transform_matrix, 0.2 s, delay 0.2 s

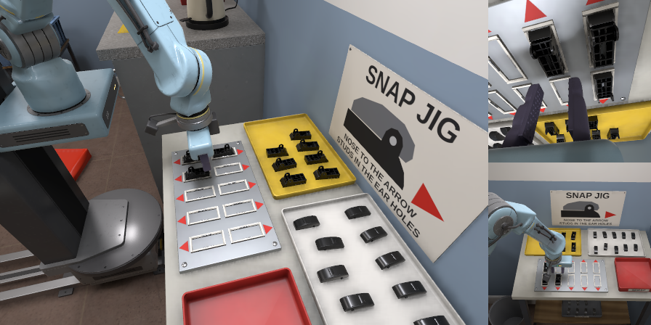R 442 -348 54, 7 0 -100, 1 100 0, 31. Camera 431 -810 442, 16 72 -68, 97 -23 -2
matrix: -0.997 0.011 0.073 0.442 0.011 1.000 0.003 -0.348 -0.073 0.004 -0.997 0.054; gripper: 0.031

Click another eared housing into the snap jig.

matrix: -0.998 0.060 0.036 0.541 0.060 0.998 -0.004 -0.333 -0.036 -0.001 -0.999 0.057
